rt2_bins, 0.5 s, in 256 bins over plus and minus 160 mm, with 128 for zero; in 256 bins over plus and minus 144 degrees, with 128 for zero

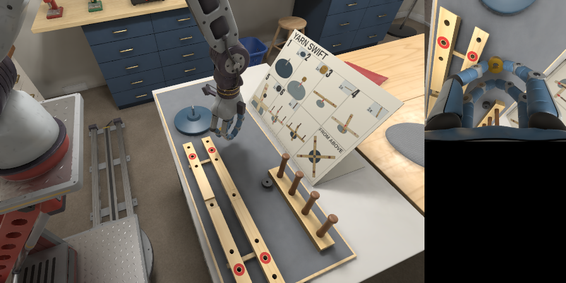R 643 -26 90, 0 0 -100, 87 49 0, 22, tips 18 -18 147, 18 20 146, -18 6 142, -18 -6 142. Base. Camera 448 -479 608, 20 63 -75, 94 -35 -4

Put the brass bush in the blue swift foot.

0 96 208 146 128 128 120 241 128 125 129 128 131 129 128 131 129 128 125 129 128 128 128
